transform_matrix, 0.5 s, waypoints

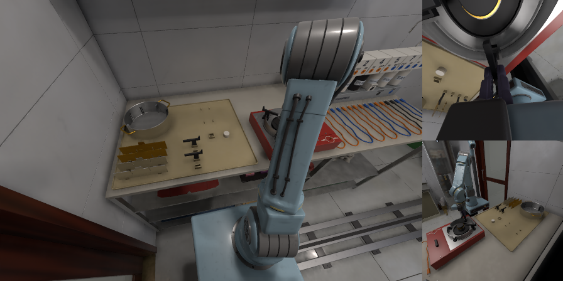R 434 -247 153, 0 0 -100, -71 -71 0, 8. Base. Head -12 51. Camera 15 169 647, 62 -13 -77, -21 -98 0
matrix: 0.707 -0.707 0.001 0.434 -0.707 -0.707 -0.002 -0.247 0.003 0.001 -1.000 0.153; gripper: 0.008
base: 0.000 0.000 0.000
head: -0.208 0.882

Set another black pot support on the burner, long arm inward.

matrix: 0.701 -0.713 0.010 0.433 -0.713 -0.701 -0.004 -0.246 0.010 -0.004 -1.000 0.143; gripper: 0.000
